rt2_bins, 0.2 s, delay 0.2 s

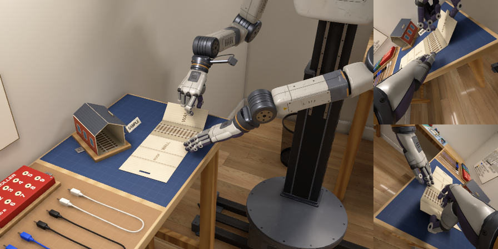R 382 -338 892, 11 1 -99, 99 4 11, 30, tips 15 16 107, 16 78 107, 6 44 75, -10 40 66, -21 39 60. L 478 -202 835, 2 -1 -100, -17 99 -1, 30, tips 56 -104 74, 27 -143 98, 3 -156 99, -18 -144 99, -40 -123 85. Base. Camera 1329 124 1533, -74 -39 -55, -46 89 -1

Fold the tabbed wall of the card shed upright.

0 150 129 129 127 126 128 182 128 128 128 128 128 128 128 128 128 128 128 128 128 128 128 128 128 128 128 128 128 214 128 128 128 128 128 128 128 129 129 128 128 128 128 128 128 128 128 128
